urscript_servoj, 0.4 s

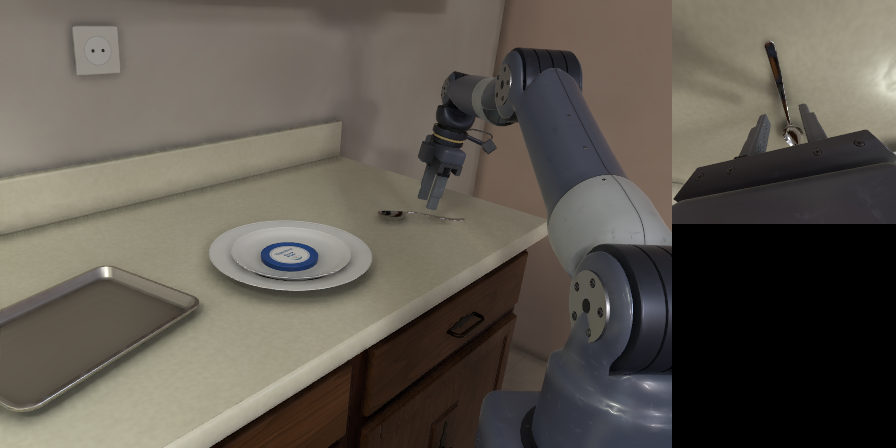R joints 89 71 25 10 84 82, 108 -668 957, 18 0 -98, -14 99 -3, 44. Torso joints 540. Camera 388 438 1345, -8 -92 -38, -100 6 7
servoj([1.5569, 1.2420, 0.4309, 0.1786, 1.4622, 1.4264])
rq_move(153)
set_torso([0.540])

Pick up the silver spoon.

servoj([1.6602, 1.3219, 0.3323, 0.4161, 1.5609, 1.3769])
